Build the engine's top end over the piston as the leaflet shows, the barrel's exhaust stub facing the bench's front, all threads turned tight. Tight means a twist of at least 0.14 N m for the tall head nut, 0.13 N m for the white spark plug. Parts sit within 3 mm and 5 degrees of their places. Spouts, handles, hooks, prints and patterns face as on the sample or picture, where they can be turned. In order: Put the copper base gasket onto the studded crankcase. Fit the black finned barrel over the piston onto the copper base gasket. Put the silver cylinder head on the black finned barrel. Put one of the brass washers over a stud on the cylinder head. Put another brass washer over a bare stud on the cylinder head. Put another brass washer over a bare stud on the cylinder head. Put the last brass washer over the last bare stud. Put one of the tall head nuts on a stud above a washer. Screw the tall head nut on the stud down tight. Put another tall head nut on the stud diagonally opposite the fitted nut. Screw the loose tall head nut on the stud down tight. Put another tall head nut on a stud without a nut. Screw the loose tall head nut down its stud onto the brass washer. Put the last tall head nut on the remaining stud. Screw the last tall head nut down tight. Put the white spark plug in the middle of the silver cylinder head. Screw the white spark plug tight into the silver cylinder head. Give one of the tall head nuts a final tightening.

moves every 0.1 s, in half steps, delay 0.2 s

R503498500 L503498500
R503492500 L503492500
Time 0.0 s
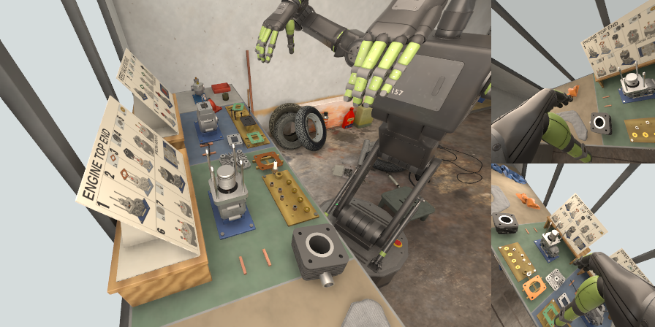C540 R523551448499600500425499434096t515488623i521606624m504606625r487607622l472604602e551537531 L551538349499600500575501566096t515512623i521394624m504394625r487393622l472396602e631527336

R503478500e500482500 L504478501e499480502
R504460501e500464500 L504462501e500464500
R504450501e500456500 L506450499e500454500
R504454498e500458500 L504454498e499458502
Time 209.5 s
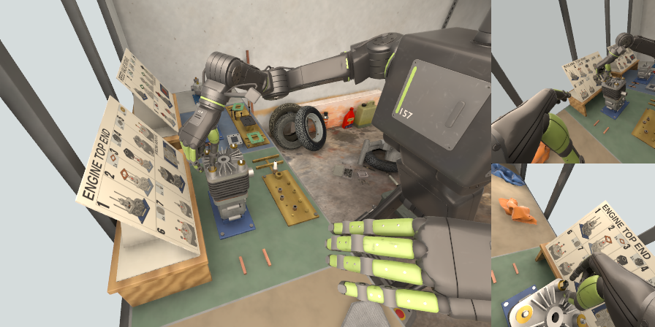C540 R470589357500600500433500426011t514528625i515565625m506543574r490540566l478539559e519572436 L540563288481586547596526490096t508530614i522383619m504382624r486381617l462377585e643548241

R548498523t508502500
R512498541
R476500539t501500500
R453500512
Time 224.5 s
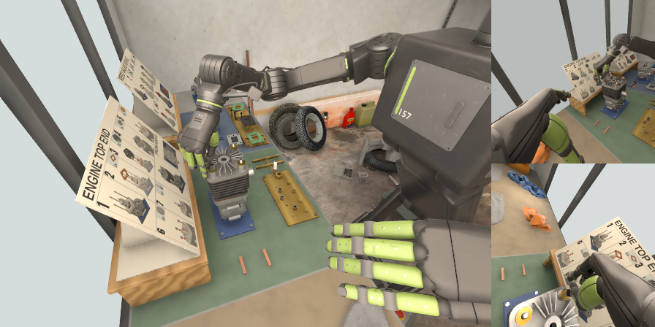C540 R471588354499600498451498413000t511544617i519564628m506544574r490540565l478540558e519571436 L540563287481586547596527491096t508530614i522383619m504382624r486381617l462377585e644548241

Rt513469507i498501499
Rt514468507
Rt515466507
Rt516465506i499500500
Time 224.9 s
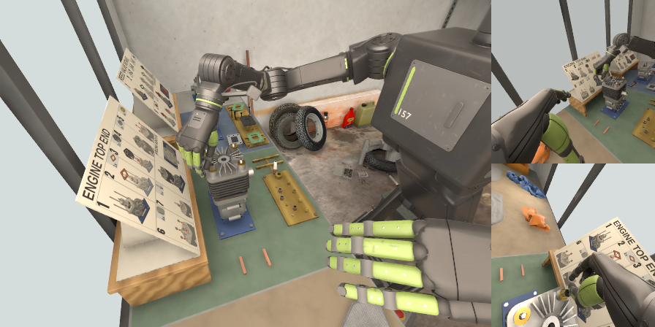C540 R471588355499600498451498413000t513544619i516564626m506544574r490540566l479539559e519571436 L540563287481586547596527491096t508530614i522383619m504382624r486381617l462377585e644548241

R520504520502496497500t516463506
R523504532502492497500t516461505
R525502534502492497500t517458505
Rt516452505
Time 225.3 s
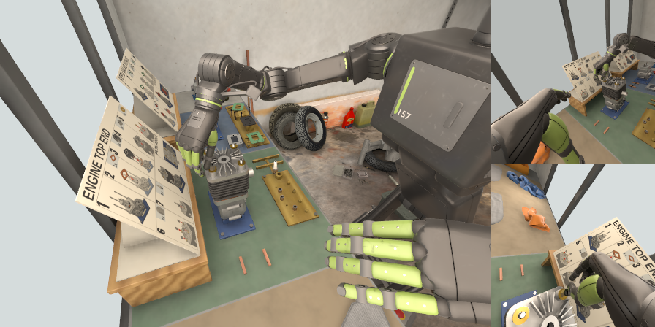C540 R471588355498600498452498412000t515545620i515565626m506544574r490540566l479539559e519571437 L540563287481586547596527491096t508530614i522383619m504382624r486381617l462377585e644548241

Rt516448506
Rt516446505
Rt517445505
hold
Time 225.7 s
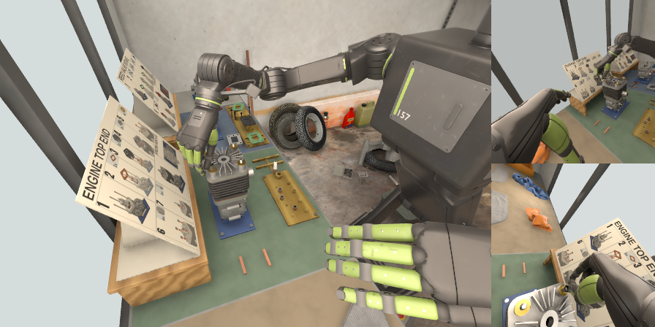C540 R471588356499600498455497411000t516549618i515565626m506544574r490540566l479539559e519571439 L540564286481586547596526491096t508530614i522383619m504382624r486381617l462377585e644548241

hold
R532500527506488495500
R539502534508474493500
R510494507499500502500t518445506i500498500
R507494508499508502500t521444507
